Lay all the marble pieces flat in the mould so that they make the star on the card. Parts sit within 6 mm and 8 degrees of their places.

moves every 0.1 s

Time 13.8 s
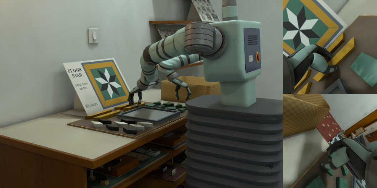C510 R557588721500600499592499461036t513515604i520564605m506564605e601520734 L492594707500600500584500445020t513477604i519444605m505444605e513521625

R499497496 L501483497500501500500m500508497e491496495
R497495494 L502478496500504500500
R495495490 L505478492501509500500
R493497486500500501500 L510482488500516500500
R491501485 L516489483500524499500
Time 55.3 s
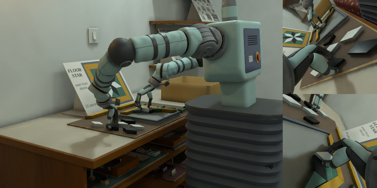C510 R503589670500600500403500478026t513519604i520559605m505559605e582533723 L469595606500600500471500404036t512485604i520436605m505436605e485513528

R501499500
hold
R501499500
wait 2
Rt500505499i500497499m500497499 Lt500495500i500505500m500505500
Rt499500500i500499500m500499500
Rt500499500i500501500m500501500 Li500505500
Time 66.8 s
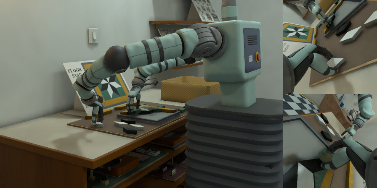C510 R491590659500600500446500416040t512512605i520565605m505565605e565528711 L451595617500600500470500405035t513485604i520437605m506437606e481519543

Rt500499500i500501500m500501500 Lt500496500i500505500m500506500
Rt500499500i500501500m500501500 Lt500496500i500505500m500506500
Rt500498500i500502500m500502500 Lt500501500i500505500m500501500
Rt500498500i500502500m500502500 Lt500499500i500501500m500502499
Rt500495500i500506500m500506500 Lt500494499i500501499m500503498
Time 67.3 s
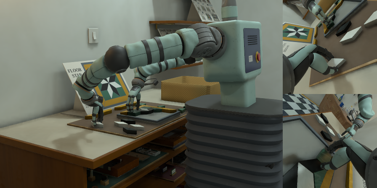C510 R491589659500600500446500416044t512510605i520567605m506567606e565528711 L451595617500600500470500405029t512484605i520442606m506442606e481519543

Lt501489498i500503499m500505498
Lt501491498i500503499
hold
L502498501
R504496502 L505494503501498500500
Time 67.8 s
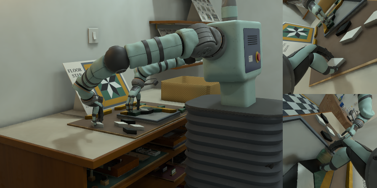C510 R491589658500600500446500416053t512506605i520572605m506572606e565528711 L451595617500600500470500405027t513482604i520442605m506442605e481520543

R508493504 L509490505501496500500
R514492508 L515484510500492501500
R521492512 L523479516500488501500
R529494517 L532480523499483500500t500490498i499504499e495469505
R534497521 L538484527499479500500t500489498i499505499m499506498e492462520
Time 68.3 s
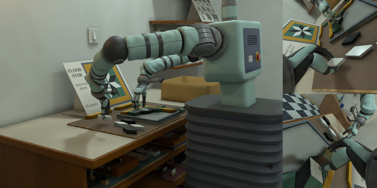C510 R500586664499600500446500416053t512506605i520572605m506572606e572526720 L461588625499600500489499401026t513482604i520442605m506442605e479509542

R533499521 L538490527500480499500e494472522
R530499519 L536495524501483499500e497500514
R529499518 L533498522501483500500e499524507
R536500521 L538499527500479500500e500539513
R546499528 L548498535500473500500
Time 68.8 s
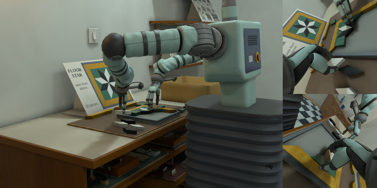C510 R517586675499600500446499416054t512506605i520572605m506572606e590523730 L481586639500600499525499403026t513481604i520443605m505442605e478512550

R554499534 L553497540501469501500
R557499535 L554497541501469501500
R555499534 L551497538501472501500
R551499531499500499500 L546498533500475501500e520524565
R545499527 L538500525500479500500e522517556
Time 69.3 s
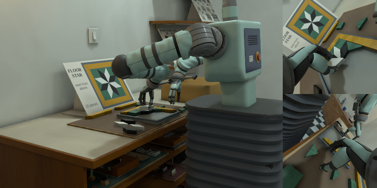C510 R547586694499600500445499416054t512506605i520572605m506572606e621515736 L509585660500600500572500430026t513481604i520443605m505442605e484531582

R539500523 L529500519500484500500
R532501519 L520500513500489501500
R525503515 L513500507500493501500
R518505510 L507500503
R510505505 L502500500500499500500
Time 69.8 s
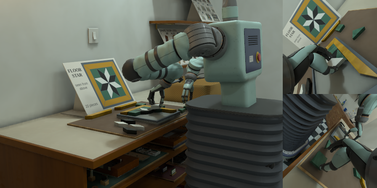C510 R563588704499600499445499416054t512506605i520572605m506572606e636509735 L519586667499600500584501445026t513481604i520443605m505442605e492535596

R505503502
hold
hold
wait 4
R500498498 L500498498
R499498497 L499499497
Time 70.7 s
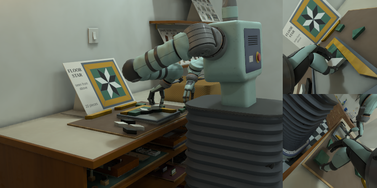C510 R564589705500600499445499416054t512506605i520572605m506572606e637509735 L519586667499600500584501445026t513481604i520443605m505442605e492535596

L499499497
hold
hold
R500503499501501500500t500502500i500498500m500499500 L499499499500504500500
R500507499t500503500m500498500e495503501 L498499500500507500500
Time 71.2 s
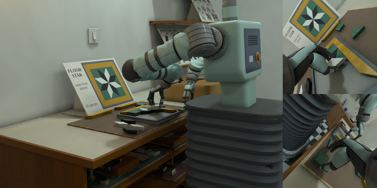C510 R564590704500600500445500416053t512506605i520572605m506572606e636510735 L518586667499600500582501443026t513481604i520443605m505442605e491535595

R500508499t501507500i499496500m500496499 L499500499500505500500
R500508499t500501500i500499500m500499500 L500502498
R501507499i500501500 L500504499
R501504499 L501505499
R500502499 L501504500t499489498m501506499
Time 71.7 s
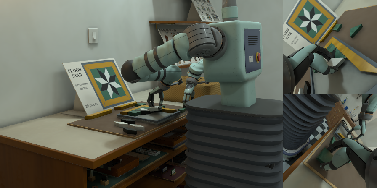C510 R564595705500600500445500417049t513509605i520570605m506570605e635512735 L518589667499600500580500440026t513481604i520443605m505442605e491536594

L500502502
R500499498 L499501502
hold
hold
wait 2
Rt500504500i500495500m500495500 Lt500494499i499502500m500503499
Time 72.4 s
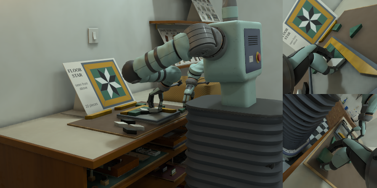C510 R564595704500600500445500417049t513508605i520571605m506570606e635512735 L518590668499600500580500440026t512481604i520443605m506443606e492536595

Lt500499500i500500501m500501500
Rt500504500i500495500m500495500 Lt500501500i500499500m500499500
Rt500504500i500495500m500494500 Lt500501500i500498500m500498500
Rt500500499i500499500m500499500 Lt500502500i500497500m500497500
Rt500505499i500499500m500498499 Lt500502500i500497500m500496500
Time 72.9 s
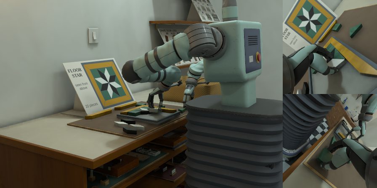C510 R564595704500600500445500417042t513511605i520565605m506565606e635512735 L517590668499600500580500440030t512484605i520441605m506441605e492536594

Rt501510499i499497500m500497499 Lt500505500i500492500m500490500
Rt501512499i499496500m500495499 Lt501503500i500492500m499490500
Li500493500
Rt500512498i500493499m500493498 Li500498500m499496500
R500496499 L499497497500501499500i500501500
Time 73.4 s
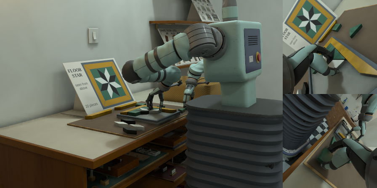C510 R564595704500600500445500417040t513513604i520565606m506565606e635512735 L518590668499600500580500440043t513487605i520432606m505431605e492536594

R500493499 L496495493500503500500m500499500
R499487497 L490493486500508500500m500502500
R496481493 L482492476500514500500m500504500
R489480486 L474493466500521500500e475478449
R480482476 L467496457500526499500e476471435
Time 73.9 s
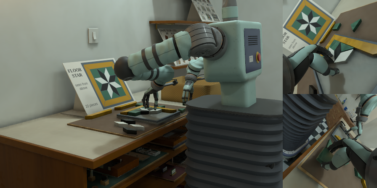C510 R561588702499600500445500417039t513512604i520565605m506565605e634509735 L510587658499600500565500424041t513488605i520434606m505433605e483530579

R471487467500500499500 L462499450500530499500e482466426
R462493458 L459500446499533499500
R459497454 L459499447499533499500
R460498455 L462499451500531499500
R464498458 L468499458500527498500
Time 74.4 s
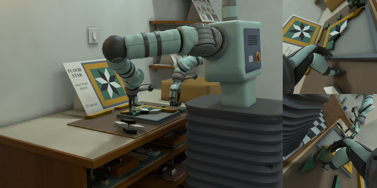C510 R541586680501600500445501417039t512512604i520565605m506565605e611518736 L488588631500600499511499401041t513488605i520434606m505434605e479508544

R471498466 L475500468500520499500
R477499473 L478502476500514500500
R482499480 L483503483500511500500
R488499486t502512499m499494499 L489503488500508500500
R494499491 L496503492500505500500
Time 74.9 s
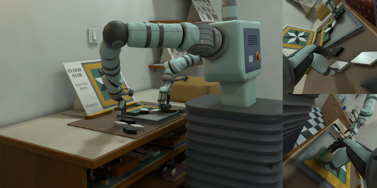C510 R528586666501600500445500417039t513512604i520565605m506565605e594524731 L477589618500600500483500401041t513488605i520434606m505434605e480499540

R498499496 L499500496
hold
hold
L502499501
hold
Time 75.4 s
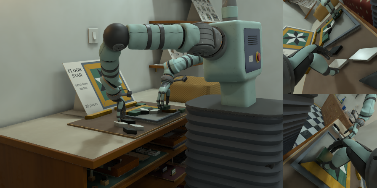C510 R528586665501600500445500417039t513512605i520565605m505565605e593525731 L477590617500600499482500402041t513488605i520434606m505434605e480501539

hold
hold
hold
R502498500
R502498501t500512498 L502498501
R502499501 L503498501
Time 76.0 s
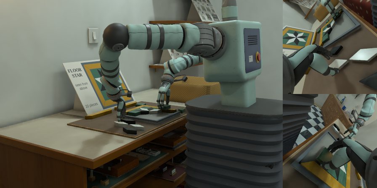C510 R528586665501600500445500417039t513512605i520565605m505565605e593525731 L477590618500600499482500402041t513488605i520434606m505434605e480501539

hold
hold
L501499500i500501500
R501499498500499500500 L502502499t500498500m500501500
R501500497500498500500 L502505499t500493499i500503499m500504499
R501501498 L502507499t500498500i500501500m500501500
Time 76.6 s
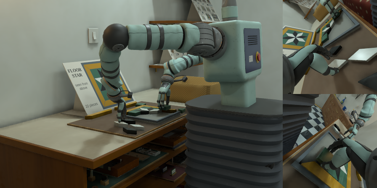C510 R528586665501600500446500416039t513512604i520565605m505565605e593525731 L478591617500600499482499402037t513485605i520435605m505435605e480501539

R501502499 L502508499501500500500t500495500i500504500m500503500
R501503500 L502506500t500502500i500500501m501500500
R501504500 L502504500
R501504501 L501502500i500499500m500499500
R500502502 L501501500
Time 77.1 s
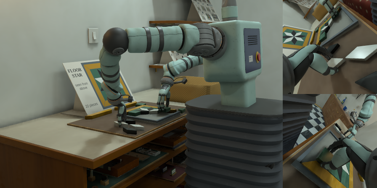C510 R528589665501600500446500416039t513512604i520565605m505565605e593527730 L478595617500600500482500402036t513485604i520436606m506436605e480504540

R499500502
R499499502
hold
hold
hold
R501499500t500506500i500497500m500497500 Lt500495500i500506500m500505500
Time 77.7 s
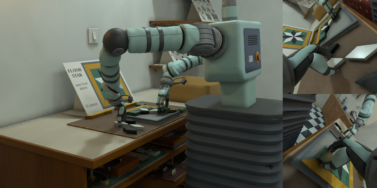C510 R527590666501600500446500416039t513512604i520565605m505565605e593527730 L478595617500600500482500402037t513486604i520436606m505436605e480504540

Rt501500500i500499500m500499500
Rt500499500i500501500m500501500 Lt500495500i500506500m500505500
Rt500499500i500502500m500502500 Lt500496500i500506500m500505500
Rt500498500i500503500m500503500 Lt500499500i500502500m500501500
Rt500497500i500504500m500504500 Lt500494499i499503499m500502499
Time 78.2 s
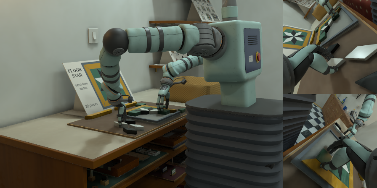C510 R527590666501600500446500416044t513510605i520567606m505567606e593527730 L478595617500600500482500402027t513482605i520442606m505441606e480504540

Ri500504500m500505500 Lt501489498i499504498m500503498
Li499505498m500504498
Lt501488498i499506499m500506499
Lt501489498
R499496503500502501500 L501496500
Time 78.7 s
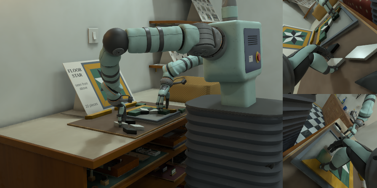C510 R527590666501600500446500416051t513508605i520571606m505572606e593527730 L478595617500600500482500402026t513480605i520443606m505441605e480504540

R494490509500505501500 L501493500
R488485518500510500500 L503487502500498501500e499486504
R481481528500516500500 L505481506500495501500e497474514
R482483526500515500500 L507482510499491500500e496471521
R490490515501508501500 L510489512499490499500
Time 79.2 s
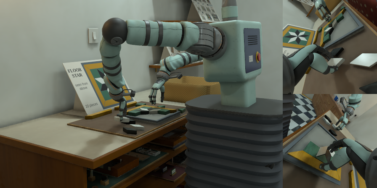C510 R520582677500600500430500428051t513508605i520571606m505572606e594521732 L479589620500600500489500401025t513481605i520443606m505442606e479495544

R496495507501504501500 L512493513500490499500
R498496504500503500500 L510493512500489500500
R498496503500503500500 L508494510500488501500
R498496503 L508494511501488500500
R498497504500502500500 L509494512501488500500
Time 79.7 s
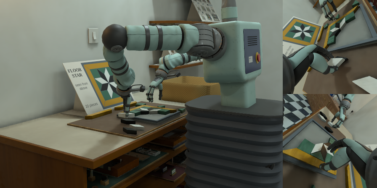C510 R517581680500600500426500432051t513508605i520571606m505572606e595520733 L484586626500600500510500401025t513481605i520443606m505442606e479502542

R498498503500502500500 L517497525499478500500e499536512
L528498543499462500500e497552538
R501499500 L532497550501454501500t499489497m500505498
L532498549501456502500
L527499539501465502500
